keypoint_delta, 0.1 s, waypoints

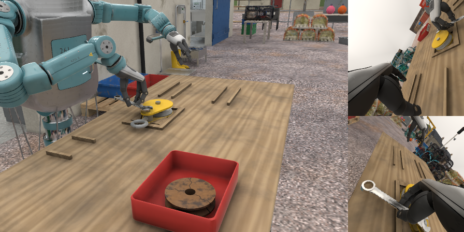R -145 333 978, -2 100 -3, 85 3 53, 14, tips 14 28 125, 24 56 125, 6 58 124. L 44 250 1264, 39 91 -16, -40 32 86, 49, tips 16 -3 124, 15 -90 125, 6 -43 74. Base. Camera 1243, -1 37 93, 100 2 0

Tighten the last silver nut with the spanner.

R491498492523501513497498502t501520494i499498500m500496498 L502500500496501504500499497t500500500i500500499m500500500 B500500500
